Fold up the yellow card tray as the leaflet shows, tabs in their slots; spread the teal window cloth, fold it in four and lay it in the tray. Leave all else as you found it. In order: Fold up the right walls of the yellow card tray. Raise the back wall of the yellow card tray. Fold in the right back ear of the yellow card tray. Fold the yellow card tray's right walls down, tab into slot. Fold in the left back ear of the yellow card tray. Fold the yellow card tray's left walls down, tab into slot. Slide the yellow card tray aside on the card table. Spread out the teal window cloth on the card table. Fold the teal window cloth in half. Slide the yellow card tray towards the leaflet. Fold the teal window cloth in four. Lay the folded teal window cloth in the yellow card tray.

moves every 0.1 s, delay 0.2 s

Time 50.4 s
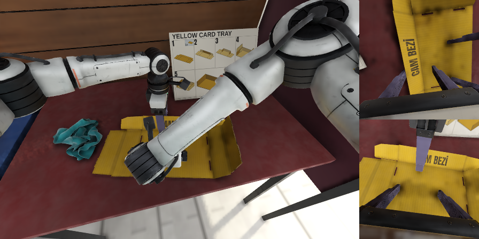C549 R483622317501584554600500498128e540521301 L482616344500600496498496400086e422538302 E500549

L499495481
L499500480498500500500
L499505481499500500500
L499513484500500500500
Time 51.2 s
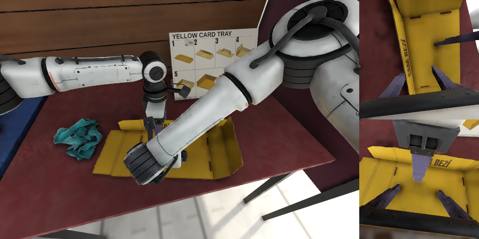C549 R484622317502585553600500497128e540521301 L482617334500600501498501400085e415539301 E500549

L499528494e502508500
L500516497e502505500
L500511498499500500500e501504500
Le500503500
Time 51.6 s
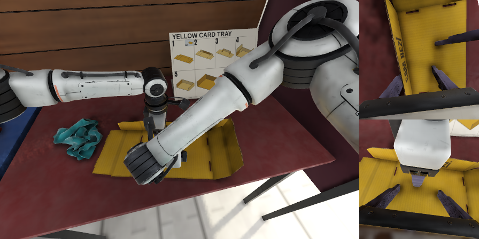C549 R484623317502585553600500497128e540522301 L482624333500600502498502400084e415541301 E500549

hold
hold
R505496493497500500460
R511480486495502501460
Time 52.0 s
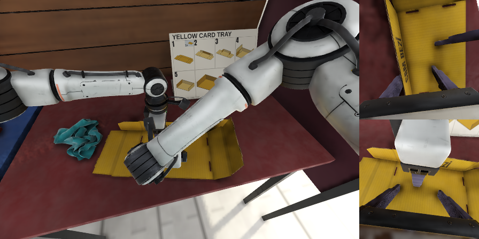C549 R484622317502585553600500497128e540522301 L482624333500600501498501400084e415541301 E500549

R523469491492506502460
R535471498488510502460
R541474504486512502480
R542476506486513502500
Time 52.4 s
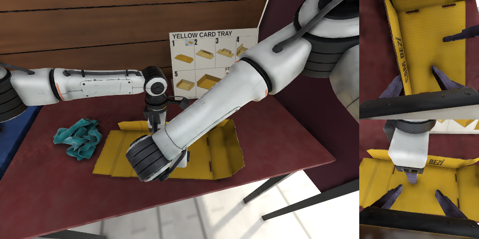C549 R491613312503589545600501490090e554513301 L482624333501600500498500400084e416541300 E500549

R538479511487516504500
R532484518489518505500
R526490527491521506500
R521495533493523507500
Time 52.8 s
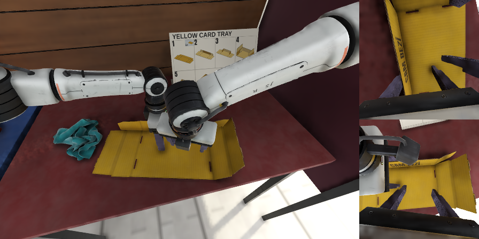C549 R508603316506597525595503468080e576511298 L482624333501600500497500400084e415541300 E500549

R519497536494524508500
R518498537494524509500
R519499535495522508500e513508498
R521501530496519506500
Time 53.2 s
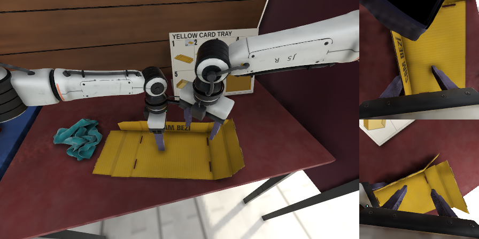C549 R519601333500599511574508433080e586516296 L482624333501600500497500400084e415541300 E500549

R524505520498512504500
R527510509499505502500
R528514504
R527518501
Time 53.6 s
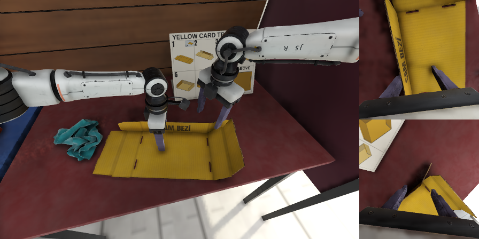C549 R528603341495600507560509420080e593520294 L482624333500600500498500400084e416541300 E500549

R525522500500500500500
R523525500
R519526499
R516526499
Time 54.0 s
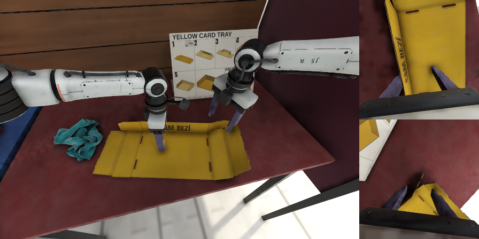C549 R539611342494600507559509420080e600525291 L482624333501600500497500400084e416541300 E500549

R512524499
R508520499e501505500
R503512497
R501504494
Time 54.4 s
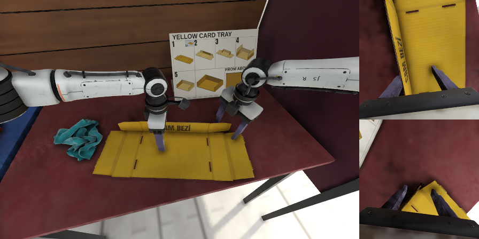C549 R545621341494600507559509420080e603529290 L482624333500600500497500400084e415541300 E500549

R499501487
R498501480
R497501476
R496501475
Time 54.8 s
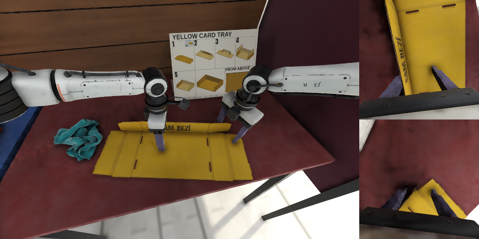C549 R546623337495600508559509420080e605528289 L482624333500600500497500400084e416541300 E500549

R493501475
R489500474
R484500475
R479500478
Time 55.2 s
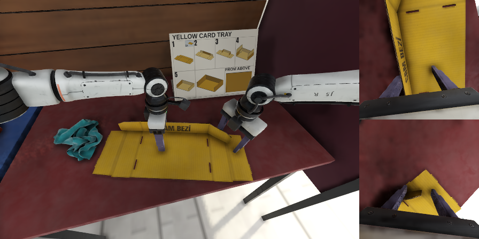C549 R543623326495600508559509420080e607527287 L482624332500600500497500400084e416541300 E500549

R473498484
R468497490e477496515
R466495500e474493516
R468492509e473496515
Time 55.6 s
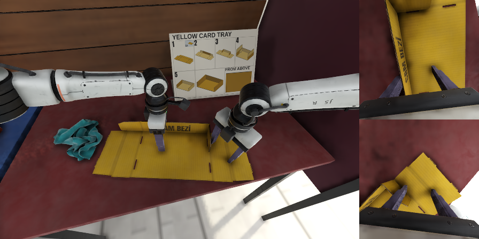C549 R533622318495600507559509420080e601526291 L482624332500600500497500400084e416541300 E500549

R473492518
R480493521
R489496514
R496498502
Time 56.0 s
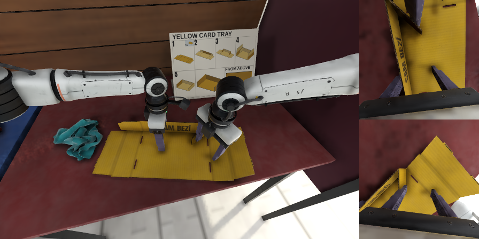C549 R521619322495600507559509420080e590525297 L482624332500600500497500400084e416541300 E500549

R501495484
R503489470
R504484466500497500500
R504482469499492499500
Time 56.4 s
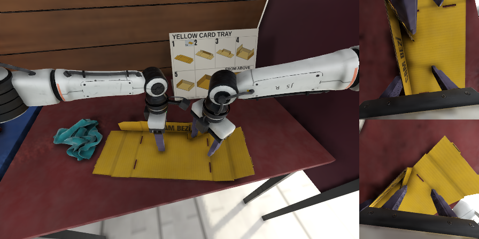C549 R519616319495600507559509420080e592523296 L482624332500600500497500400084e416541300 E500549

R506480478498485498500
R508477488498478497500
R510475493497473496500e505486493
R510474494497471496500e505486493
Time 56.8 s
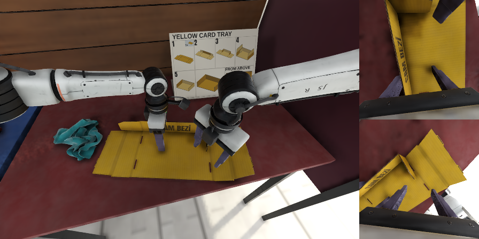C549 R522608307495600506572508431080e596518292 L482624332500600500497500400084e416541300 E500549

R510474495497472497500e505490493
R509476495497474497500e505492494
R506485497499483498500
hold
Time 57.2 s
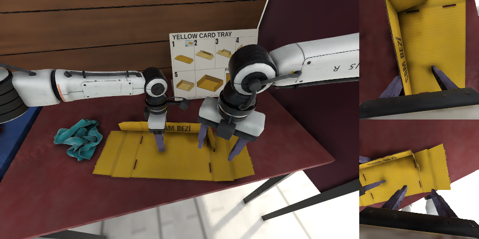C549 R526596305499600501594502467080e599513289 L482624332500600500497500400084e416541300 E500549

hold
hold
hold
hold
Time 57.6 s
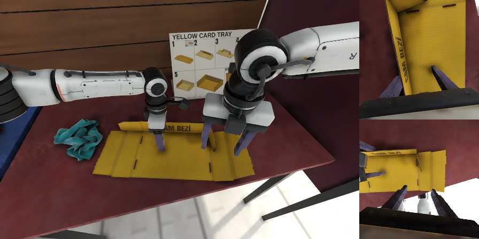C549 R527594304500600501597500477080e599512288 L482624332500600500497500400084e416541300 E500549

R499501502
hold
R500501501
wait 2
R522502502500497500483
R544503504500493500500
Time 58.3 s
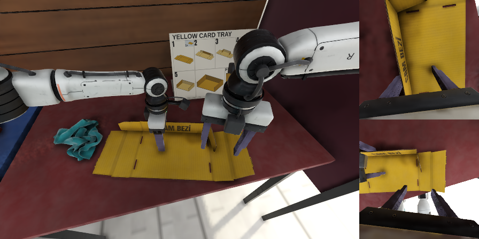C549 R527594304500600501597500476080e599513289 L482624332500600500497500400084e416541300 E500549

R552504504499492500500
R551505504499492499500e537511467
R550506504500492499500e532510466
R549507503500493499500
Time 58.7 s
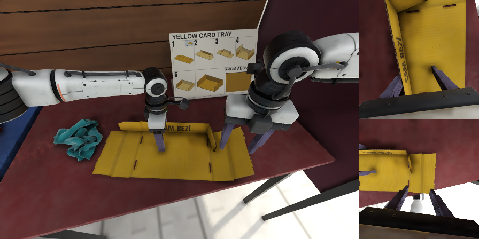C549 R545595306499600500599501486063e616518276 L482624332500600500497500400084e415541300 E500549

R543514502500495499500
R535523501500497499500
R522529501
R510531501
